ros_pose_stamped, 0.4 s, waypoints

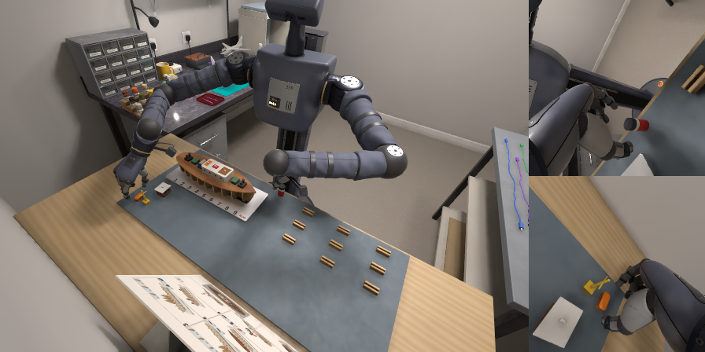R 633 -298 49, 3 -17 -98, 100 4 2, 34, tips 15 13 124, 15 81 125, 6 44 74, -10 40 66, -22 39 59. L 363 134 78, -16 -31 -94, 95 -30 -6, 41, tips 15 -8 124, 15 -85 126, 6 -44 74, -10 -40 66, -21 -39 60. Base. Camera 963 327 671, -67 -30 -67, -45 89 6
right_pose: {position: {x: 0.6334, y: -0.2982, z: 0.0491}, orientation: {x: 0.692, y: 0.716, z: -0.053, w: 0.070}}
right_gripper: {position: 0.0345}
right_thumb: {thumb_x: 0.0152, thumb_y: 0.0127, thumb_z: 0.1244}
right_index: {index_x: 0.0148, index_y: 0.0808, index_z: 0.1252}
right_middle: {middle_x: 0.0061, middle_y: 0.0435, middle_z: 0.0742}
right_ring: {ring_x: -0.0098, ring_y: 0.0401, ring_z: 0.0658}
right_little: {little_x: -0.0215, little_y: 0.0390, little_z: 0.0594}
left_pose: {position: {x: 0.3632, y: 0.1335, z: 0.0783}, orientation: {x: 0.790, y: 0.587, z: -0.157, w: 0.077}}
left_gripper: {position: 0.0407}
left_thumb: {thumb_x: 0.0146, thumb_y: -0.0085, thumb_z: 0.1242}
left_index: {index_x: 0.0151, index_y: -0.0848, index_z: 0.1255}
left_middle: {middle_x: 0.0060, middle_y: -0.0437, middle_z: 0.0738}
left_ring: {ring_x: -0.0102, ring_y: -0.0403, ring_z: 0.0657}
left_little: {little_x: -0.0215, little_y: -0.0389, little_z: 0.0598}
base: {forward: 0.0000, left: 0.0000, turn_left: 0.000}

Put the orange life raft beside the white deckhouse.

right_pose: {position: {x: 0.6332, y: -0.2993, z: 0.0245}, orientation: {x: 0.701, y: 0.708, z: -0.053, w: 0.069}}
right_thumb: {thumb_x: 0.0152, thumb_y: 0.0126, thumb_z: 0.1244}
right_index: {index_x: 0.0151, index_y: 0.0806, index_z: 0.1259}
right_middle: {middle_x: 0.0061, middle_y: 0.0428, middle_z: 0.0743}
right_ring: {ring_x: -0.0106, ring_y: 0.0402, ring_z: 0.0659}
right_little: {little_x: -0.0212, little_y: 0.0389, little_z: 0.0588}
left_pose: {position: {x: 0.3632, y: 0.1337, z: 0.0781}, orientation: {x: 0.790, y: 0.588, z: -0.157, w: 0.077}}
left_gripper: {position: 0.0410}
left_thumb: {thumb_x: 0.0146, thumb_y: -0.0086, thumb_z: 0.1242}
left_index: {index_x: 0.0152, index_y: -0.0846, index_z: 0.1256}
left_middle: {middle_x: 0.0060, middle_y: -0.0437, middle_z: 0.0734}
left_ring: {ring_x: -0.0103, ring_y: -0.0406, ring_z: 0.0653}
left_little: {little_x: -0.0206, little_y: -0.0388, little_z: 0.0590}
